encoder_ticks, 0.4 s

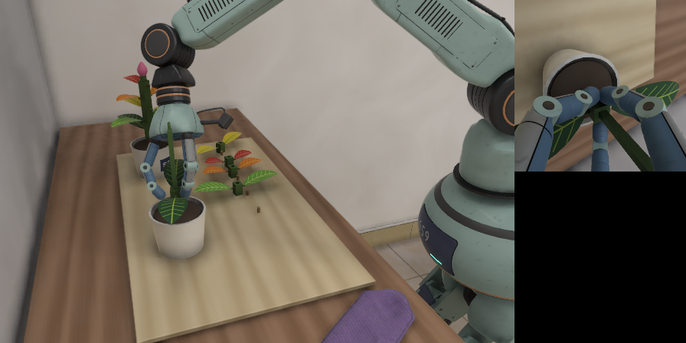R joints 10 40 76 30 68 -86, 565 15 132, -5 46 -88, 49 78 38, 20, tips 0 -9 147, 7 3 147, -32 19 147. Torso joints 278. Base. Camera 496 677 499, -9 -89 -45, -100 10 0
2160,2498,2910,2393,2827,1074,20,0,-9,147,7,3,147,-32,19,147,278,0,0,2048

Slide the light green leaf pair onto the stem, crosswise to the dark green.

2172,2484,2914,2389,2841,1070,19,0,-8,146,7,3,147,-32,19,147,278,0,0,2048
